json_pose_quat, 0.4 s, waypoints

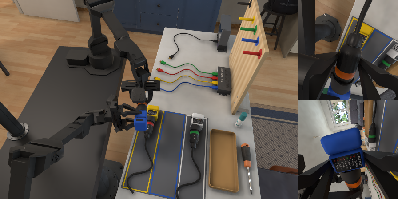R 321 47 158, 100 8 5, 6 -9 -99, 53. L 327 121 156, 5 -12 -99, 100 4 5, 38. Camera 399 -417 847, -5 63 -78, 100 8 0
{"right": {"position": [0.321, 0.047, 0.158], "rotation": [0.510, -0.525, 0.444, -0.517], "gripper": 0.053}, "left": {"position": [0.327, 0.121, 0.156], "rotation": [0.061, 0.692, 0.719, -0.025], "gripper": 0.038}}

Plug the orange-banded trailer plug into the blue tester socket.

{"right": {"rotation": [0.509, -0.522, 0.448, -0.517], "gripper": 0.043}, "left": {"position": [0.325, 0.119, 0.157], "rotation": [0.059, 0.691, 0.720, -0.024], "gripper": 0.028}}
